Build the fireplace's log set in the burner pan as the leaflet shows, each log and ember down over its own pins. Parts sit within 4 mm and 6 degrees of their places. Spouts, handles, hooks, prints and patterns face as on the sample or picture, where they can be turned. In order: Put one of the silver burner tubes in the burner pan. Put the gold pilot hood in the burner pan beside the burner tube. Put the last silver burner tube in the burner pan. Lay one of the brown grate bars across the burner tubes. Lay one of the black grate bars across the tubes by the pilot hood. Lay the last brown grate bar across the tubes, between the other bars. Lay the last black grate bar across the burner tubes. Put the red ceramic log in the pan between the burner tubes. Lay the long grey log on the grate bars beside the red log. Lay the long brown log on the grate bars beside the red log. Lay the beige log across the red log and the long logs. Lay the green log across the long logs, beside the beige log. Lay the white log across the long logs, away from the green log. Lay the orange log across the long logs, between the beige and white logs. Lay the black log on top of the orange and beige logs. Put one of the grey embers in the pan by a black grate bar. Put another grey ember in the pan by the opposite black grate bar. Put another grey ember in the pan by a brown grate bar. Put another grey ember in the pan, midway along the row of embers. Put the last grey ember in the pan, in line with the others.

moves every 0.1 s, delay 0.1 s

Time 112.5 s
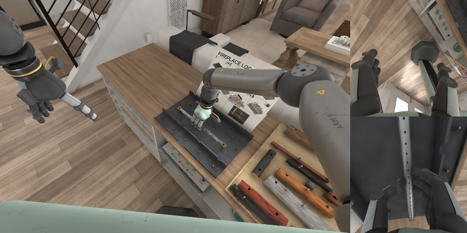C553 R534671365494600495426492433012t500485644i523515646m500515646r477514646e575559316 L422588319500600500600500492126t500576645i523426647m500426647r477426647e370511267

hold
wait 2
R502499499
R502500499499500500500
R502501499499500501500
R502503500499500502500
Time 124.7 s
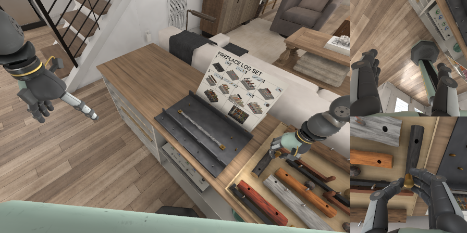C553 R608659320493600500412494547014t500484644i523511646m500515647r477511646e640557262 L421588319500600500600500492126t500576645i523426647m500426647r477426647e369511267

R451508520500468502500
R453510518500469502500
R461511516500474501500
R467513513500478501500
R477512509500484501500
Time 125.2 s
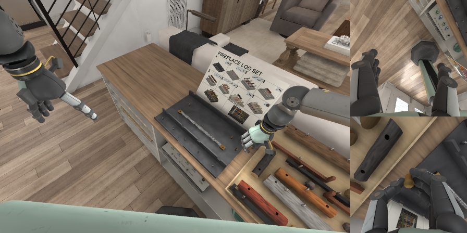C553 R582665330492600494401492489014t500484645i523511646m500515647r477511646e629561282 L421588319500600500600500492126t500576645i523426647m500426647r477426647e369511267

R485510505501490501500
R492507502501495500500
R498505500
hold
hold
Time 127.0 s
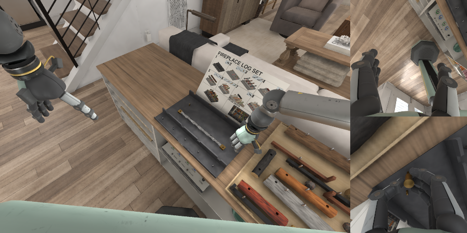C553 R578671333497600500402497479014t500484645i523511646m500515647r477511646e625563286 L421588319500600500600500492126t500576645i523426647m500426647r477426647e369511267

R500506500502500498500
R500507499501500499500
R500509499t500503499
R500509499
R500507500
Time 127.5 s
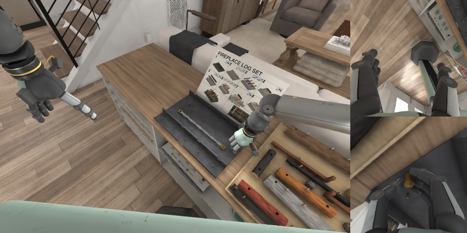C553 R578675333499600501402500479014t500484645i523511646m500515647r477511646e624565287 L421588319500600500600500492126t500576645i523426647m500426647r477426647e369511267

R500505500
hold
Rm500496499
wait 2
Rt500501500m500498500
Rt500499500m500499500
Rm500501500r500501500
Rt500499500i500501500
Rt500499500i500502500m500501500r500502500
R500500499t500498500i500503500m500501500r500502500
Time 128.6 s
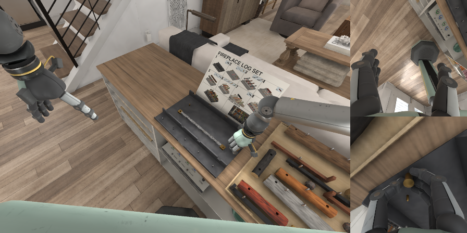C553 R578677333499600501402500479015t500483645i523512646m500516647r477512646e623566287 L421588319500600500600500492126t500576645i523426647m500426647r477426647e369511267

Rt500495500i500506500m500505499r500506500
Rt500493500i500509501m500508500r500509501
Rm500506500
Ri500505500
Ri500503500r500503500
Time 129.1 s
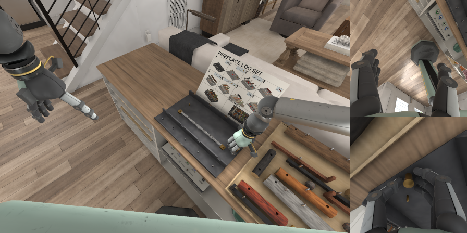C553 R578677333499600502402500479029t500476645i523521646m500522646r477521646e623566287 L421588319500600500600500492126t500576645i523426647m500426647r477426647e369511267

hold
R500497499
R500493499
R501486499
R501479498
R504474494500503500500
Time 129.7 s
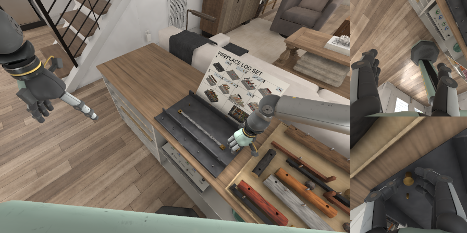C553 R578671333499600502402500479029t500476645i523522646m500523646r477522646e625564286 L421588319500600500600500492126t500576645i523426647m500426647r477426647e369511267

R510471488500508500500
R518474480500513500500e517484480
R526479473500519500500e521488471
R531486466500524500500e523494463
R536491461499527500500
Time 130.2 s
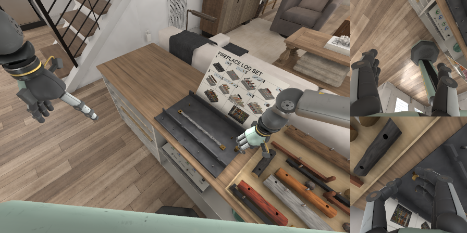C553 R589659322500600502400500507029t500476645i523522646m500523646r477522646e636557272 L421588319500600500600500492126t500576645i523426647m500426647r477426647e369511267

R538493459499528500500
R538492459500529500500
R538493458500529500500
R537493459499529501500
R538493458499529501500
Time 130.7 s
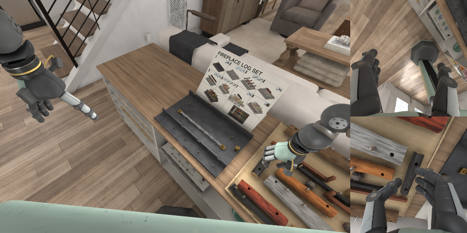C553 R609655300500600501419500558029t500476645i523522646m500523646r477522646e645555242 L421587319500600500600500492126t500576645i523426647m500426647r477426647e369511267

R538493458500529500500
R538494459500528500500
R538495458499529500500
R537496459499529500500
R537496460500529500500e489498452 Le500499501
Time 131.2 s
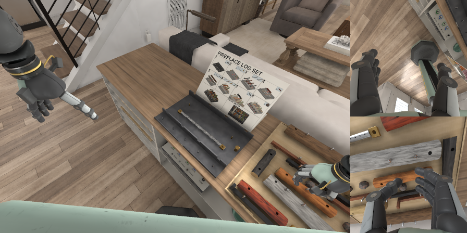C553 R628653280500600500456500590029t500476645i523522646m500523646r477522646e644552212 L421587319500600500600500492126t500576645i523426647m500426647r477426647e369511268

R538496458500529500500
R537497458500528500500
R538497458500528500500e486488468 Le500500501
R538497459500529500500
R537497460500528500500
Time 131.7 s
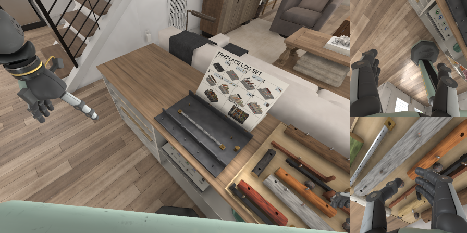C553 R649652258500600500509500600029t500476645i523522646m500523646r477522646e636549191 L421588320500600500600500492126t500576645i523426647m500426647r477426647e369511268

R536498460500528500500
R532499464500525500500
R526501471500520500500e493504489
R518503480500514500500e496504493
R510503488500508500500
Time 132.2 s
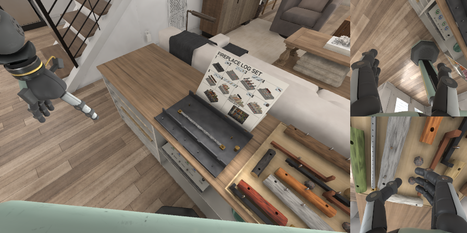C553 R667652239499600501554500584029t500476645i523522646m500523646r477522646e631548183 L421588320500600500600500492126t500576645i523426647m500426647r477426647e369511269

R504502494
R501500498500501499500 L499500499
hold
hold
hold
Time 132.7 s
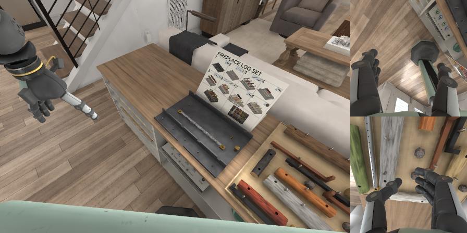C553 R668653237500600500556500583029t500476645i523522646m500523646r477522646e631549182 L421588320500600500600500492126t500576645i523426647m500426647r477426647e369511268

hold
hold
R498499500
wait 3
B502503497
B508513486
